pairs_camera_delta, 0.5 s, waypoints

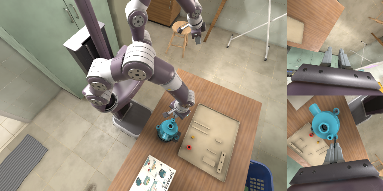R 186 111 742, 3 44 90, -63 -69 36, 5. L 344 -349 815, 46 32 83, 13 -95 29, 24. Base. Camera 1004, -3 -45 -89

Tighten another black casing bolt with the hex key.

R: position x=+1 y=+0 z=+0 rotation rx=-2.5 ry=-30.0 rz=-60.6 grip=-5 | L: position x=+0 y=+0 z=+0 | base forward=+0 left=+0 turn_left=+0.0
